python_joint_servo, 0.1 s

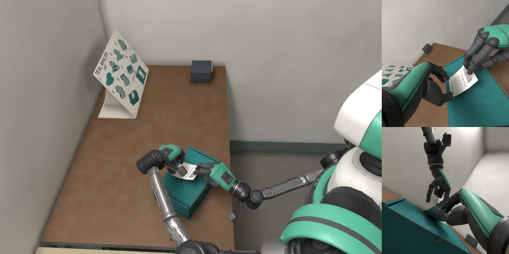R joints 12 17 -58 99 94 56 -85, 486 12 119, 88 1 -47, 47 6 88, 0, tips 15 42 124, 23 53 125, 6 53 125, -10 42 56, -22 41 51. L joints 58 26 -53 69 -91 64 127, 567 39 130, 4 -17 -98, -21 96 -17, 33, tips 14 -23 124, 24 -70 126, 6 -70 126, -10 -40 66, -21 -39 59. Torso joints 316. Base. Camera 95 554 1028, 43 -56 -71, -80 -60 -2
right.servo_j([0.205, 0.299, -1.015, 1.721, 1.649, 0.985, -1.482])
right.gripper.move(0.000)
right.move_thumb(0.015, 0.042, 0.124)
right.move_index(0.023, 0.053, 0.125)
right.move_middle(0.006, 0.053, 0.125)
right.move_ring(-0.010, 0.042, 0.056)
right.move_little(-0.022, 0.041, 0.051)
left.servo_j([1.005, 0.446, -0.919, 1.209, -1.582, 1.111, 2.210])
left.gripper.move(0.033)
left.move_thumb(0.014, -0.023, 0.124)
left.move_index(0.024, -0.070, 0.126)
left.move_middle(0.006, -0.070, 0.126)
left.move_ring(-0.010, -0.040, 0.066)
left.move_little(-0.021, -0.039, 0.059)
torso.move(0.316)
base.move(0.000, 0.000, 0.000)

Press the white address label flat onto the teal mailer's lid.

right.servo_j([0.193, 0.298, -1.012, 1.721, 1.663, 0.981, -1.486])
right.move_thumb(0.017, 0.054, 0.120)
right.move_index(0.022, 0.047, 0.123)
right.move_middle(0.005, 0.047, 0.122)
right.move_little(-0.021, 0.041, 0.052)
left.servo_j([1.050, 0.396, -0.968, 1.167, -1.633, 1.131, 2.254])
left.gripper.move(0.032)
left.move_thumb(0.015, -0.023, 0.125)
left.move_index(0.025, -0.070, 0.126)
left.move_ring(-0.010, -0.041, 0.066)
